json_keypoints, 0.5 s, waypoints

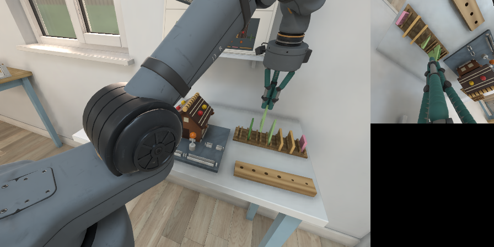R 636 -289 979, 11 -1 -99, -99 1 -11, 8. Base. Camera 48 -207 1248, 77 29 -56, 36 -93 1
{"arm": {"points": [622.9, -287.1, 1098.3, 649.5, -288.7, 980.5, 621.9, -288.4, 977.5]}, "base": [0.0, 0.0, 0.000]}

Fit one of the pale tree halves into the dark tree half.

{"arm": {"points": [576.1, -226.1, 1192.9, 601.8, -227.5, 1074.9, 575.0, -227.1, 1072.2]}, "base": [0.0, -0.1, 0.000]}
